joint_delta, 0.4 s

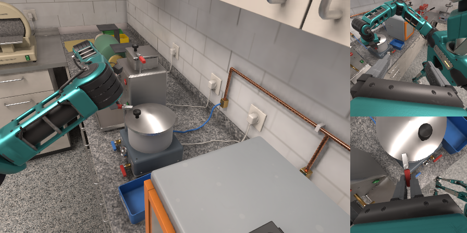R joints -57 142 61 93 -82 93 123, 499 -269 214, 9 -35 -93, -97 -24 0, 14. L joints 77 36 -23 109 -50 90 -24, 311 81 434, -24 -86 -45, -94 32 -12, 94. Torso joints 227. Camera -110 -690 706, 77 23 -60, 33 -94 6

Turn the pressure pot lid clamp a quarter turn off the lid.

R528442492587462451358497 L498500500501499499499500 T501
